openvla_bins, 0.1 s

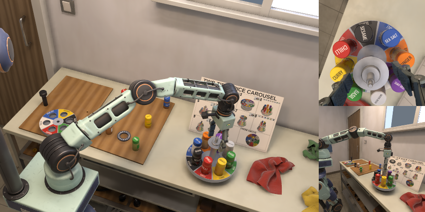R 257 158 1484, -7 73 68, -36 -65 67, 86. Base. Camera 1302, 6 -73 -68

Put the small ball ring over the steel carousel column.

120 120 122 128 121 122 158 128 128 128
